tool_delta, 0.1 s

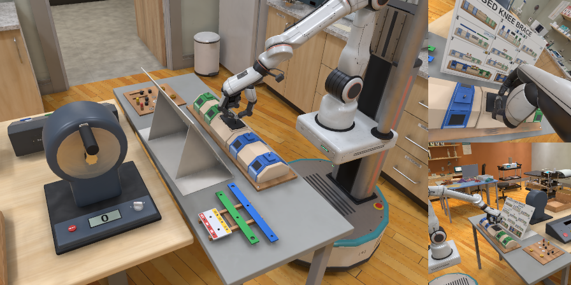R 93 722 1154, -1 100 -2, -100 -2 -7, 1, tips 24 50 155, 25 82 157, 9 62 95, -14 59 85, -30 57 77. Base. Camera 825, 1 59 81, 100 -2 0

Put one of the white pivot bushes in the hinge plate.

R500500503500500500499t500503499i501496498m500500500r500500500l501500500 B500500500
